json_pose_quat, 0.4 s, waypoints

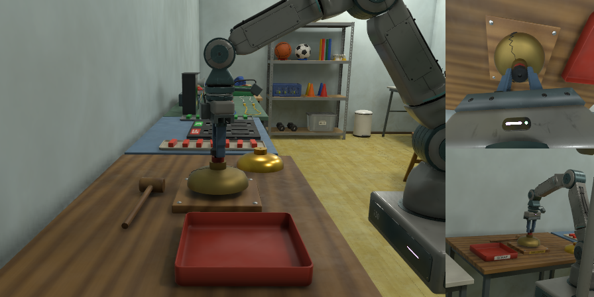R 583 -25 121, 1 1 -100, -22 98 1, 32. Camera 572 872 338, 0 -97 -23, -100 0 0
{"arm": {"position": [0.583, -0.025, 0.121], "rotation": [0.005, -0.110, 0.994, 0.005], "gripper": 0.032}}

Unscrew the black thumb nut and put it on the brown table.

{"arm": {"position": [0.582, -0.025, 0.122], "rotation": [0.004, -0.511, 0.860, -0.005], "gripper": 0.022}}
